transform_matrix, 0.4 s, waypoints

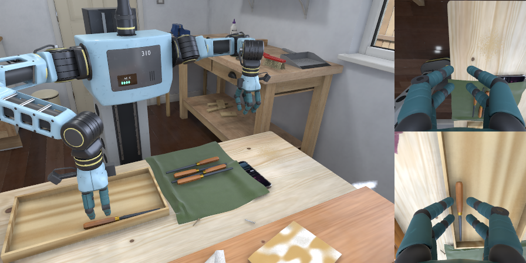R 460 -271 66, 0 0 -100, -97 24 0, 21, tips 19 -19 131, 19 19 131, -19 19 131, -19 -19 131. L 336 343 152, 0 0 -100, 99 -17 0, 22, tips 19 19 131, 19 -19 131, -19 -19 131, -19 19 131. Base. Camera 1027 -365 561, -73 50 -47, 56 83 1
right matrix: -0.244 -0.970 0.001 0.460 -0.970 0.244 0.005 -0.271 -0.005 0.001 -1.000 0.066; gripper: 0.021; thumb: 0.019 -0.019 0.131; index: 0.019 0.019 0.131; middle: -0.019 0.019 0.131; ring: -0.019 -0.019 0.131
left matrix: 0.172 0.985 0.000 0.336 0.985 -0.172 -0.001 0.343 -0.001 0.000 -1.000 0.152; gripper: 0.022; thumb: 0.019 0.019 0.131; index: 0.019 -0.019 0.131; middle: -0.019 -0.019 0.131; ring: -0.019 0.019 0.131
base: 0.000 0.000 0.000

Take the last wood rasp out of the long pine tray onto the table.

right matrix: -0.236 -0.972 -0.001 0.462 -0.972 0.236 0.003 -0.272 -0.002 0.001 -1.000 0.049; gripper: 0.011; thumb: 0.019 -0.013 0.131; index: 0.019 0.015 0.131; middle: -0.019 0.014 0.131; ring: -0.019 -0.014 0.131
left gripper: 0.023; index: 0.019 -0.020 0.131
